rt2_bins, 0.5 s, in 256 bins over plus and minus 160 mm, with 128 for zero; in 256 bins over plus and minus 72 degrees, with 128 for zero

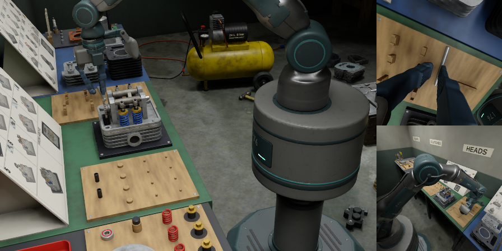R 610 -238 22, 0 0 -100, -99 -11 0, 16. Base. Camera 668 1071 635, -22 -83 -51, -96 27 -4

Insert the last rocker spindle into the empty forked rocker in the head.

0 131 98 132 128 129 128 211 128 128 128
